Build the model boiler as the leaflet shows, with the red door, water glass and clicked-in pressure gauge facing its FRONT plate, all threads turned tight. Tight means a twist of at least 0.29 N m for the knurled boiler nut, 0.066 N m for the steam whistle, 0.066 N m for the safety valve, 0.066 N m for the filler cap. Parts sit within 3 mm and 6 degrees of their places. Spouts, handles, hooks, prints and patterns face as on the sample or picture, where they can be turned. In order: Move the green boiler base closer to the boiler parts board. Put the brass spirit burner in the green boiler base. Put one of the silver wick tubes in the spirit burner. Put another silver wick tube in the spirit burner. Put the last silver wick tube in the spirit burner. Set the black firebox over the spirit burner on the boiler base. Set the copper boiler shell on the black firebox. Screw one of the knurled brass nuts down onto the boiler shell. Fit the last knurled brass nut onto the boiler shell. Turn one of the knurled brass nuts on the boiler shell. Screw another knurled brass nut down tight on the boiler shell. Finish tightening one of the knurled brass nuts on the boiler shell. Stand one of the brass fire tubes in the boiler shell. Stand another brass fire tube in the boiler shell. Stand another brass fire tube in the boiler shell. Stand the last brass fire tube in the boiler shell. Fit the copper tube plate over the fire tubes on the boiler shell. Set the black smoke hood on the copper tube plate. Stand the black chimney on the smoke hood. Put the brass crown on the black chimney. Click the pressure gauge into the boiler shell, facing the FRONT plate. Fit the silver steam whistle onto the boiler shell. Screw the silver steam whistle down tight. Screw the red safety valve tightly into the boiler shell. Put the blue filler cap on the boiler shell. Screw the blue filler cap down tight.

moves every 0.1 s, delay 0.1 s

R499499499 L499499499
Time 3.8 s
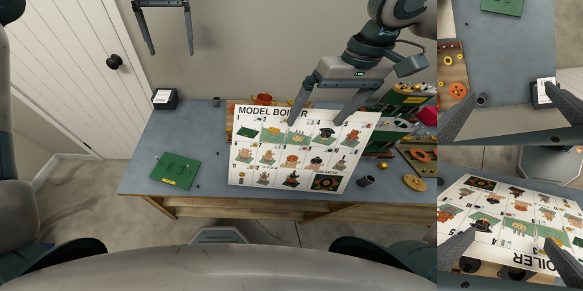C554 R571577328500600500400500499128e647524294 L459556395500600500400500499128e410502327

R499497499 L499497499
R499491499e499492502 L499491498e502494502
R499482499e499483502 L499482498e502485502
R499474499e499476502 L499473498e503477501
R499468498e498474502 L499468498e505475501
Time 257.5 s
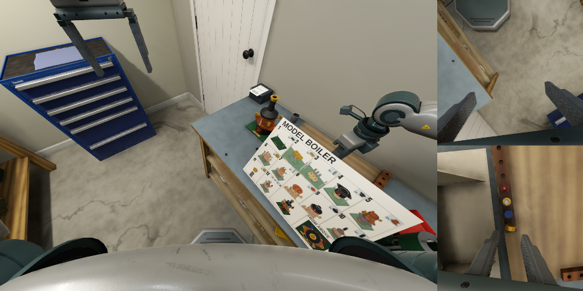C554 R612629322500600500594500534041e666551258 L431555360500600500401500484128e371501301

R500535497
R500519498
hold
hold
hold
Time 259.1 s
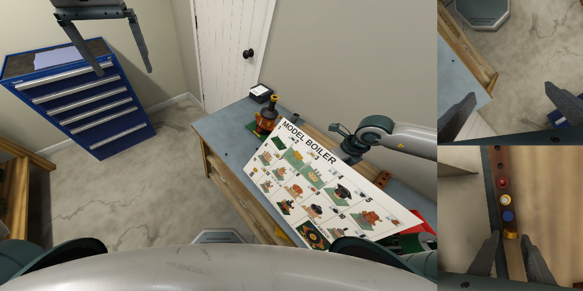C554 R612644321500600500594500534041e665554259 L431555360500600500401500484128e371501301

R499518499
R499516498
R499509499
hold
hold
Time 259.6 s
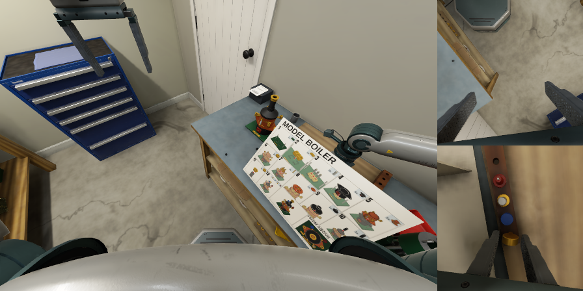C554 R612653321500600500595500530041e665556261 L431555360500600500401500484128e371501301

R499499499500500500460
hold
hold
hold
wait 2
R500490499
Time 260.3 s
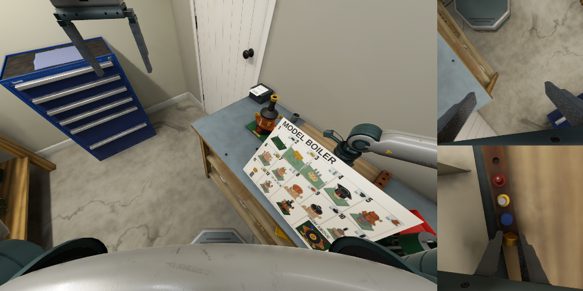C554 R612653321500600500595500530028e665556261 L431555360500600500401500484128e371501301

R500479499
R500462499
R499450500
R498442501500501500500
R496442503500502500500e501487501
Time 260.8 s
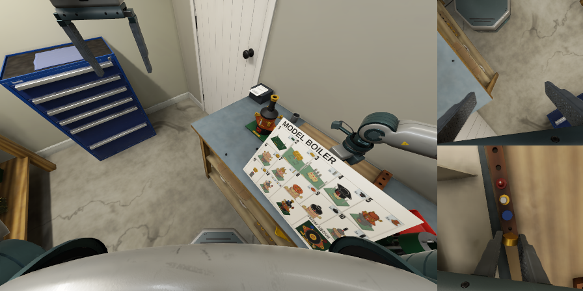C554 R612639322500600500595500530029e666554258 L431555360500600500401500484128e371501301

R491448510500505500500e498488513
R484456519500509500500e494489528
R475464532499515500500e487490546
R467469542499519500500e482488558
R461471549500522499500e475488567
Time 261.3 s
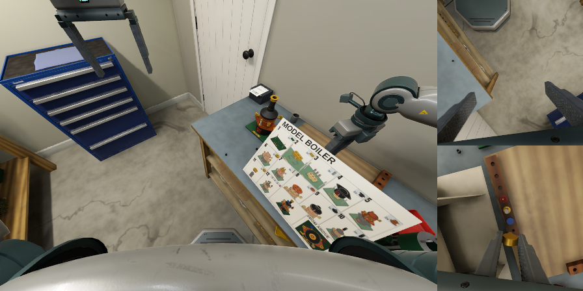C554 R606619331499600500599501516028e664549265 L431555360500600500401500484128e371501301

R458472552501524499500e470486567
R457471553501525500500e466483564
R458471553501525500500e463485561
R458471553501524500500e460483557
R458472553501524500500
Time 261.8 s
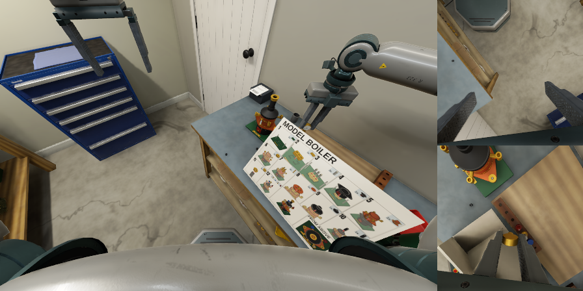C554 R587605355500600500598500478028e651541294 L431555359500600500401500484128e371501300

R458473553501524500500
R458473554501525500500
R457476554501525500500
R457480554501525500500
R459487552501524500500
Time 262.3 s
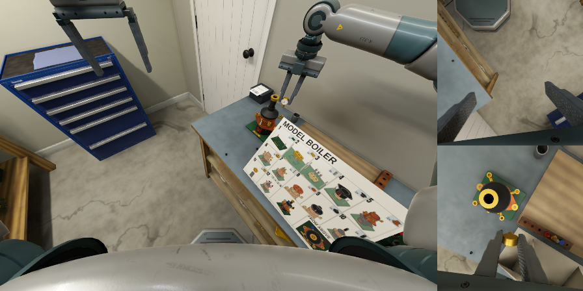C554 R568594380500600499582500442028e629534317 L431555359500600500401500484128e371500300

R463495548501522500500
R470506539501518500500
R478517529502514500500
R487532519502509500500
R493545511501505500500
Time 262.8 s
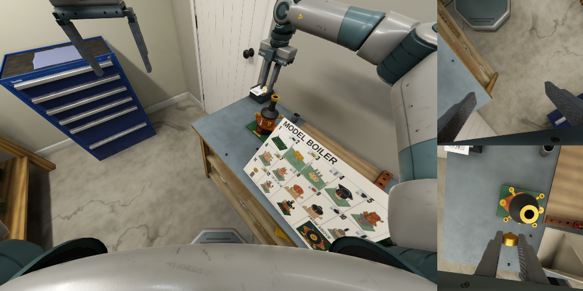C554 R553595399500600499561500420028e607533331 L431555359500600500401500484128e371500300

R498554504
R500556500
R501547499501500500500e499523502
R501534499
R500518498
